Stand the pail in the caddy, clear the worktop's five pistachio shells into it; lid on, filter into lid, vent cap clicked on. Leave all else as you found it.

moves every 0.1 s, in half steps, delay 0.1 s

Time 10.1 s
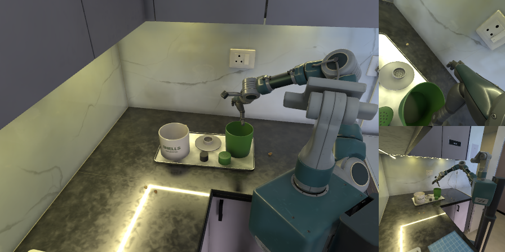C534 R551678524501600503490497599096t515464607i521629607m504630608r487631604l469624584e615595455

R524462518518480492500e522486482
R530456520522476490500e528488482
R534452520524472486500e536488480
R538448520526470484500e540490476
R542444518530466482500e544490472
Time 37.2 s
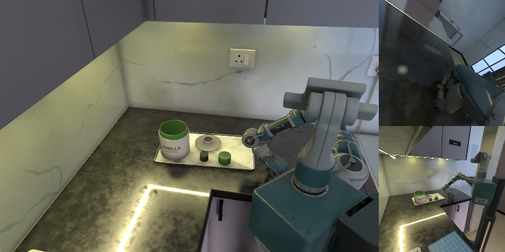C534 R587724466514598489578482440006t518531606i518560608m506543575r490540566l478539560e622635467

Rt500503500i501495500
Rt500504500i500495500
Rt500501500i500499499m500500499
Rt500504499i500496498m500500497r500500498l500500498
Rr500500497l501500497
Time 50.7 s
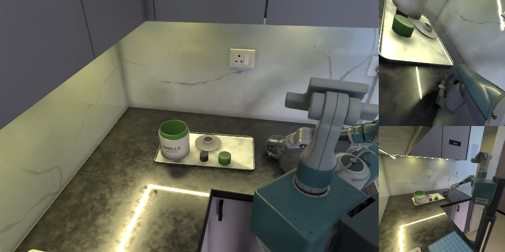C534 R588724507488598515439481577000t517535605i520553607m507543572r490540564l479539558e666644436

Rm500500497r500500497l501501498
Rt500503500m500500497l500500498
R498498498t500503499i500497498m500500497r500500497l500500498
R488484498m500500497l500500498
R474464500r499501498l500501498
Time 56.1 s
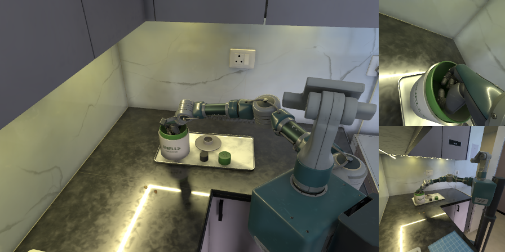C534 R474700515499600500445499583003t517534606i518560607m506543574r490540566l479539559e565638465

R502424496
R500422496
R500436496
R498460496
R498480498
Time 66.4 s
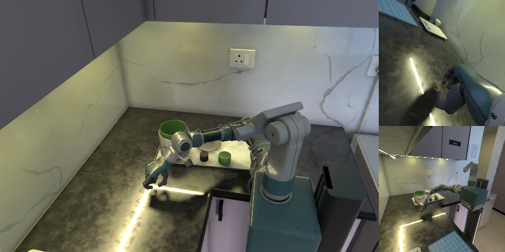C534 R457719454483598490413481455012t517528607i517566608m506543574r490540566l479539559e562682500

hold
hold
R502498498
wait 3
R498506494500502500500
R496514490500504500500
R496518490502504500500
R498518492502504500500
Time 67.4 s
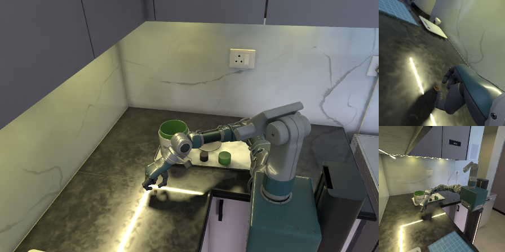C534 R457720453483598491412481456012t517527607i517566608m506543574r490540566l479539559e561683500

R500516494
R500514496500502500500
R500510498
hold
hold
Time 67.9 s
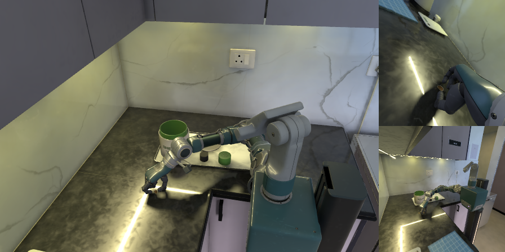C534 R456724452483598492411481458012t517528606i517566608m506543574r490540566l479539559e560685499

R502506498500502500500
R504506500500502502500
Rt500504500i500495500
hold
hold
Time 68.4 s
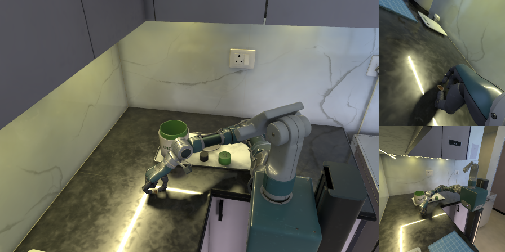C534 R456724452482598492411481458011t517529606i517566608m506543574r490540566l479539559e561685500

Rt500503501i500495500
Ri500495500
Rt500503500i500495500
Rt501503500i501495500
Rt501503500i501495500
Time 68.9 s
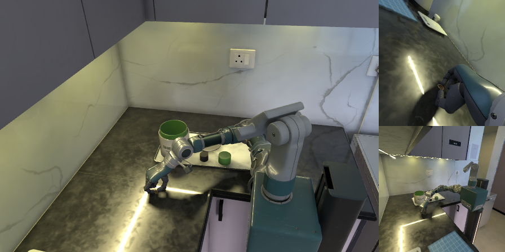C534 R457724453483598492411481458004t517532606i518559608m506543574r490540566l479539559e561684500

Rt500504500i500499499
Rt500500499i500498498
Rt501503499i501495498m500500497r500500497l500500498
Ri501495498l501500497
Rm501500497r500500497
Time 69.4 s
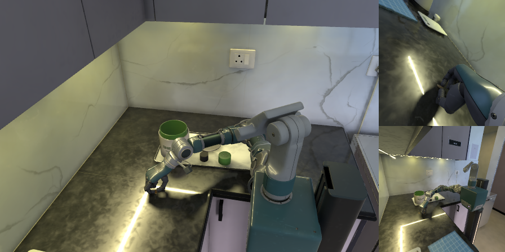C534 R456724453482598492411481458000t517535605i519555607m506543573r490540565l479539559e561685500

Rt500503499i500498499m501500497r500500497l501501498
Rm500500497r500500497l500500498
Ri500497499m500500497l500500498
Rm500500497r500500497l500500498
R502492500r500501498l500501498
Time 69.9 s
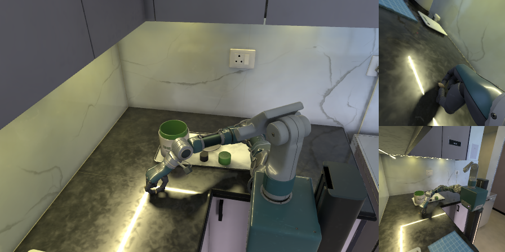C534 R456725452482598492411481458000t518537605i519552607m506543568r490540560l479539555e561685500

R504474506t500503500m500501498
R508450522500500498500r499501499l500501499
R514432538502500496500
R518424554502500494500
R520420562502502494500t501503499i501497499r500501499
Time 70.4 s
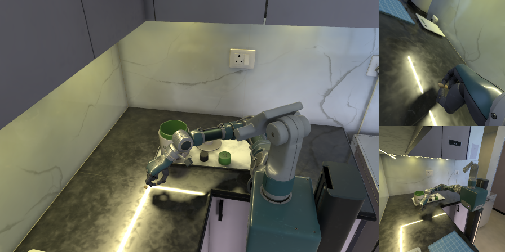C534 R458716457484598493411482458000t517537606i519552607m507544565r490541558l478541553e563679501

R520420564504502494500
R520420564504500492500
R522422568504500492500
R522426572504502492500
R526434578504502492500
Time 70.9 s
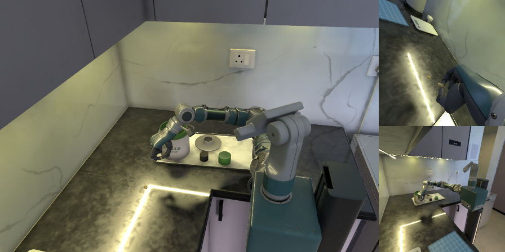C534 R463695475490599495410489459000t518537606i520552608m507544565r490542557l478541553e567671502

R526442582502500492500
R528456588504500492500
R530474592504502492500
R530496592504502492500
R530524588504500494500
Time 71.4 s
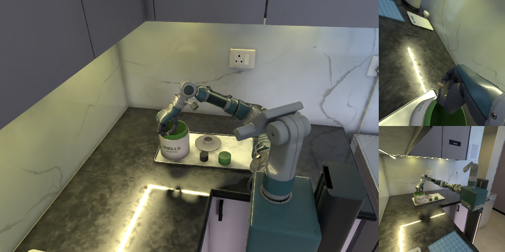C534 R470683496496600498409495459000t518537606i520552608m507544565r490542557l478541553e567669502

R522554570504500496500
R514578544
R508580520
R504566506
R502540498500500500500t500501499i500498499
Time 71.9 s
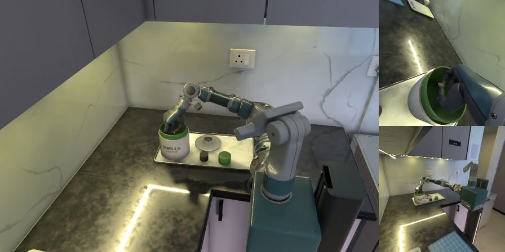C534 R476697514500600500408500460000t518537606i520552608m507544565r490542557l478541553e572666501

R502516496t500499500i500499500
R502502496i500501500
Rt500498500i500502500
Rt500498500i500503500
R500498498t500497500i500503500
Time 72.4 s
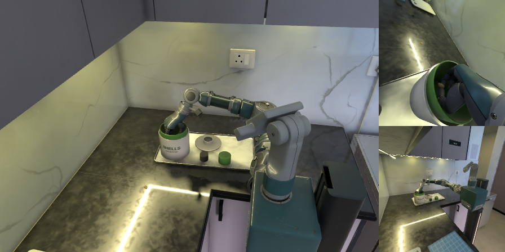C534 R476702514500600499408500460000t517536606i520553608m507544565r490542557l478541553e573665501

Rt500497500i499507500m500499503r500499502l500499502
Rt500499501m500500506r500499504l500499504
Rm500500506
Rt500501500i499501500m500500506l500500503
Rr500500502
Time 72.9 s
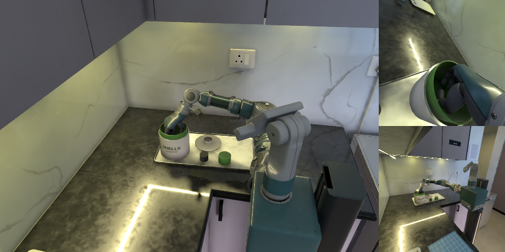C534 R476702515500600500408500460004t517533607i519560608m507544570r490541561l478540556e573665501

Rr500500502l500500502
Rr500500502
Rr500500502l501500501
Rr500500502l501500501
Rr500500502
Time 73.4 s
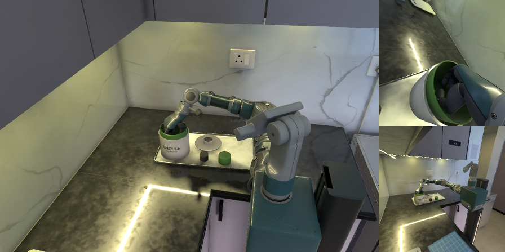C534 R476702515500600500408500460003t517534606i518560608m507543574r490541564l478540558e573665501

Rl500499501
R502494496r500499501
R502472496
R500444496t500497500i499503500
R494420486t500494501i499506500e472516504
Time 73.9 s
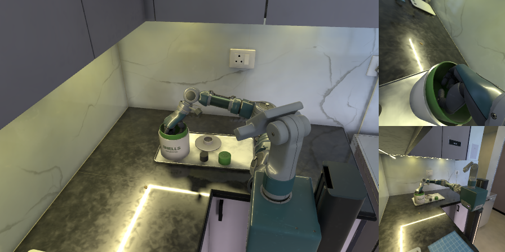C534 R476700514500600500408500460003t517534606i518560608m507543574r490540566l478539560e573665501

R486412470500498500500
R472428444500494500500t500496500
R460456420500492500500
R452488408502488500500
R452512406502486500500
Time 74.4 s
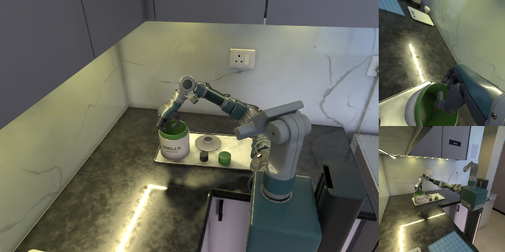C534 R470683504500600499410499457012t517527606i517566608m507543574r490540566l478539560e561671502

R454534410500486500500
R456550414498486500500
R460562418500486500500
R460568424500484500500e468532490
R462572426500486500500
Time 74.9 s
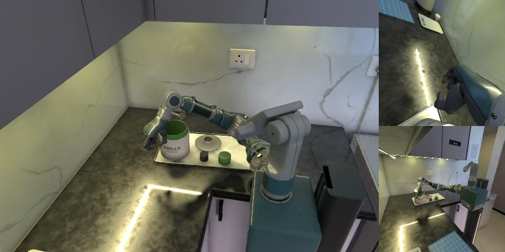C534 R458690483500600500415500447013t517527606i517566608m507543574r490540566l478539560e549680500

R464574430500486500500
R468576432500488502500
R470576440500490502500
R478566456
R488552474500498500500
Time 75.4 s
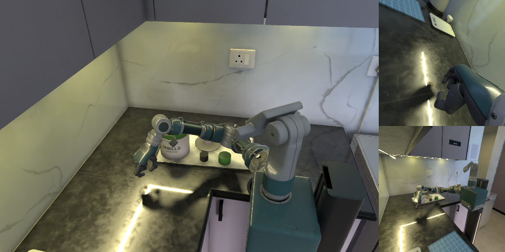C534 R448712464500600500423500436013t517527606i517566608m507543574r490540566l478539560e540689496

R498530488
hold
hold
R500498498
hold
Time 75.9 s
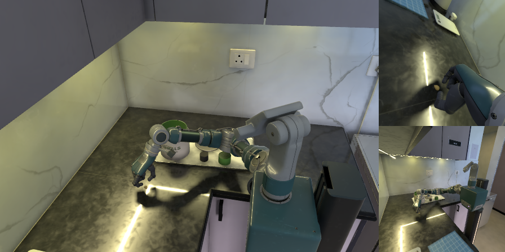C534 R446719461500600500424500435013t517527606i517566608m507543574r490540566l478539560e540693495

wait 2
R500506494500502500500
R498514490500504500500
R498520490500504500500
R500520492500504502500
R502518494500504502500
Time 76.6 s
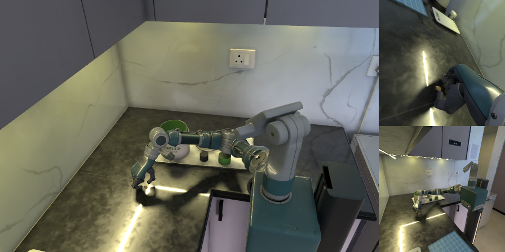C534 R445723459500600500422500437013t517527606i517566608m507543574r490540566l478539560e540694494

R502516496
hold
R502504498
R502504498
hold
Ri500501501
R502502498502500498500t500500501
R502500500502500496500t500502501i500498501
